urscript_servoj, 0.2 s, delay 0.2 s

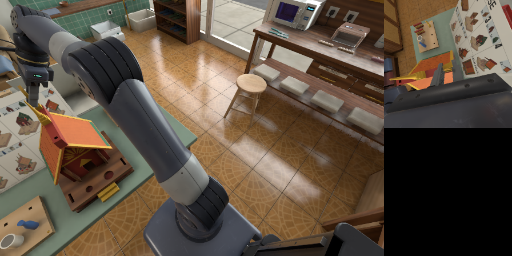R joints -6 43 42 35 91 -81, 621 185 319, -1 57 -82, 100 -2 -3, 20. Torso joints 466. Base. Camera -5 101 684, 43 -43 -79, -70 -71 0
servoj([-0.0985, 0.7587, 0.7316, 0.6109, 1.5943, -1.4063])
rq_move(208)
set_torso([0.466])
set_base([0.000, 0.000, 0.0000])

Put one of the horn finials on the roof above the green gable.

servoj([-0.1025, 0.7549, 0.7376, 0.6033, 1.5868, -1.4073])
rq_move(176)
